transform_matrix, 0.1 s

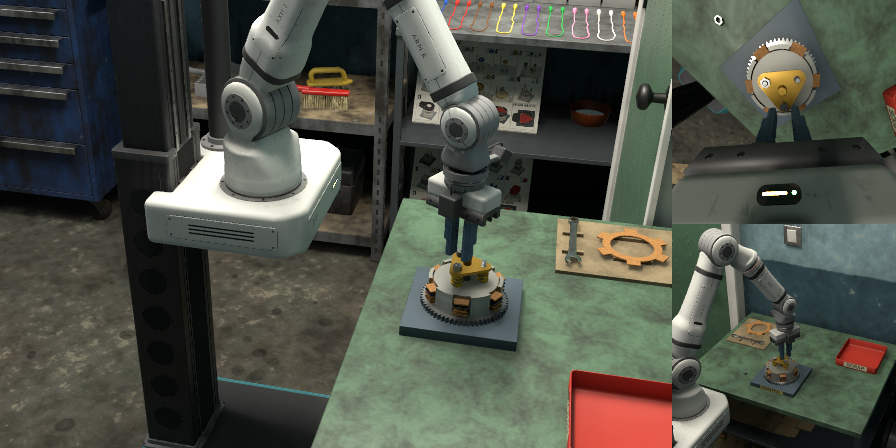R 452 -187 134, 0 0 -100, 87 -49 0, 20. Base. Camera 555 -1464 890, -20 85 -49, 97 24 1
matrix: 0.489 0.872 0.001 0.452 0.872 -0.489 -0.001 -0.187 -0.001 0.002 -1.000 0.134; gripper: 0.020
base: 0.000 0.000 0.000

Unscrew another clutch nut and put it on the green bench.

matrix: 0.481 0.876 0.001 0.452 0.876 -0.481 -0.001 -0.187 -0.001 0.002 -1.000 0.128
